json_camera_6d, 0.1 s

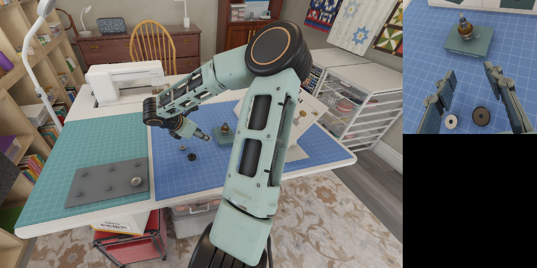R 4 2 771, 50 23 83, 69 48 -55, 52. Base. Camera 616, 0 -75 -66
{"arm": {"position": [0.004, 0.002, 0.771], "rotation": [0.525, -0.847, -0.078, 0.689, 0.477, -0.546], "gripper": 0.052}, "base": [0.000, 0.000, 0.000]}

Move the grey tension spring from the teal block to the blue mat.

{"arm": {"position": [0.038, -0.031, 0.781], "rotation": [0.521, -0.849, -0.085, 0.689, 0.477, -0.546], "gripper": 0.052}, "base": [0.000, 0.000, 0.000]}
